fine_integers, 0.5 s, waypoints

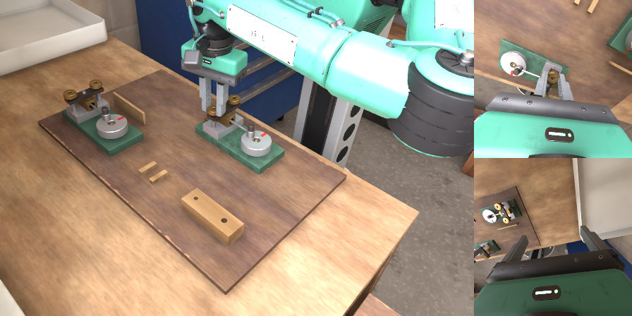R 573 -368 285, 0 0 -100, 0 -100 0, 110. L 446 63 97, -1 0 -100, 31 -95 0, 22. Camera 849 528 518, -53 -52 -67, -73 68 5
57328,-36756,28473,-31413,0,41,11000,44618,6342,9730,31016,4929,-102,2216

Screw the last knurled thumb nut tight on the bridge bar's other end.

57324,-36773,28449,-31422,4,24,11000,44665,6328,9779,29232,-11359,-13,17
